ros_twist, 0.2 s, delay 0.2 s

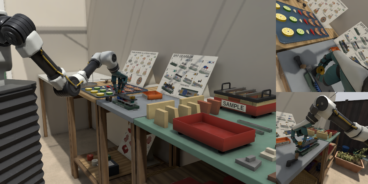R 611 -301 80, 0 0 -100, 99 -12 0, 21, tips 15 28 124, 24 63 125, 6 65 125, -9 40 59, -21 40 53. Base. Camera -785 -1014 386, 90 38 -20, 38 -92 -1

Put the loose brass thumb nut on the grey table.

twist: {linear: {x: -0.007, y: -0.038, z: 0.067}, angular: {x: 0.00, y: 0.01, z: 0.23}}
gripper: {position: 0.006}
thumb: {thumb_x: 0.000, thumb_y: 0.000, thumb_z: 0.000}
index: {index_x: 0.000, index_y: 0.000, index_z: 0.000}
middle: {middle_x: 0.000, middle_y: 0.000, middle_z: 0.000}
ring: {ring_x: -0.002, ring_y: 0.004, ring_z: -0.007}
little: {little_x: -0.002, little_y: 0.004, little_z: -0.005}
cmd_vel: {linear: {x: 0.000, y: 0.000}, angular: {z: 0.00}}
